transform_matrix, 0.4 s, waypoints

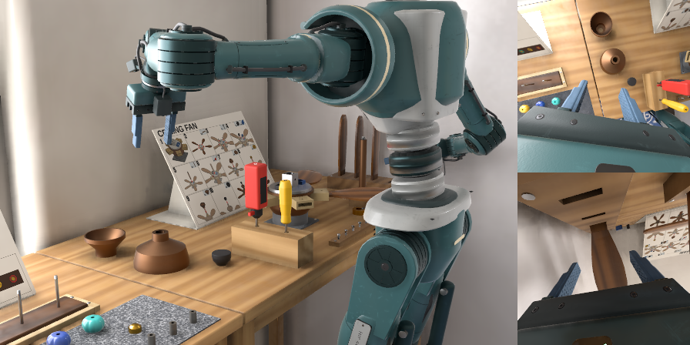R 311 -663 900, 96 0 -29, 0 100 0, 90. L 448 297 1102, 31 -14 -94, -43 -90 0, 58. Base. Camera -518 1308 1358, 55 -80 -23, -83 -56 -1
right matrix: -0.290 -0.002 0.957 0.311 -0.001 1.000 0.002 -0.663 -0.957 0.000 -0.290 0.900; gripper: 0.090
left matrix: 0.849 -0.429 0.308 0.448 -0.404 -0.903 -0.144 0.297 0.340 -0.002 -0.940 1.102; gripper: 0.058
base: 0.000 0.000 0.000

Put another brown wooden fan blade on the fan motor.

right matrix: -0.289 0.008 0.957 0.382 0.004 1.000 -0.008 -0.663 -0.957 0.001 -0.289 0.879
left matrix: 0.849 -0.430 0.306 0.448 -0.406 -0.903 -0.142 0.297 0.338 -0.004 -0.941 1.102
